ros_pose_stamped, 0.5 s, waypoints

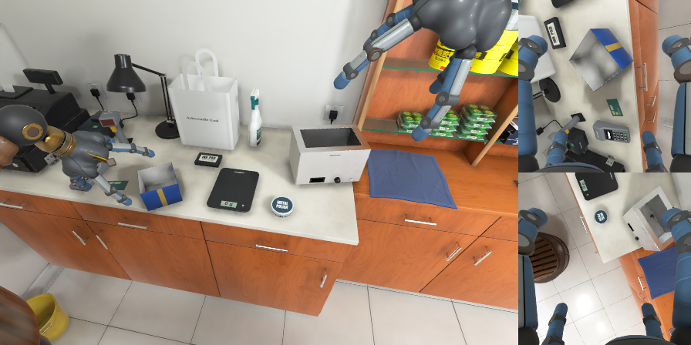R 608 -145 569, 24 29 -93, 43 -89 -17, 195, tips 0 -110 179, 109 0 179, 0 109 179, -109 0 179. L 603 543 239, 48 -10 -87, -75 -56 -35, 195, tips 0 110 179, 110 0 179, 0 -110 178, -110 0 178. Camera 117 17 777, 71 13 -69, 18 -98 0
right_pose: {position: {x: 0.6078, y: -0.1450, z: 0.5687}, orientation: {x: -0.960, y: -0.203, z: -0.151, w: 0.121}}
right_gripper: {position: 0.1954}
right_thumb: {thumb_x: 0.0000, thumb_y: -0.1096, thumb_z: 0.1789}
right_index: {index_x: 0.1094, index_y: 0.0000, index_z: 0.1790}
right_middle: {middle_x: 0.0000, middle_y: 0.1094, middle_z: 0.1790}
right_ring: {ring_x: -0.1094, ring_y: 0.0000, ring_z: 0.1790}
left_pose: {position: {x: 0.6031, y: 0.5433, z: 0.2388}, orientation: {x: -0.850, y: 0.461, z: -0.243, w: 0.074}}
left_gripper: {position: 0.1954}
left_thumb: {thumb_x: 0.0000, thumb_y: 0.1101, thumb_z: 0.1790}
left_index: {index_x: 0.1095, index_y: 0.0003, index_z: 0.1790}
left_middle: {middle_x: 0.0000, middle_y: -0.1101, middle_z: 0.1784}
left_ring: {ring_x: -0.1096, ring_y: 0.0001, ring_z: 0.1784}

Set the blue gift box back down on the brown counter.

right_pose: {position: {x: 0.6070, y: -0.1452, z: 0.5691}, orientation: {x: -0.960, y: -0.203, z: -0.151, w: 0.121}}
left_pose: {position: {x: 0.6034, y: 0.5402, z: 0.2399}, orientation: {x: -0.850, y: 0.461, z: -0.243, w: 0.074}}
left_thumb: {thumb_x: 0.0000, thumb_y: 0.1095, thumb_z: 0.1791}
left_index: {index_x: 0.1094, index_y: 0.0003, index_z: 0.1791}
left_middle: {middle_x: 0.0000, middle_y: -0.1101, middle_z: 0.1785}
left_ring: {ring_x: -0.1095, ring_y: 0.0001, ring_z: 0.1785}
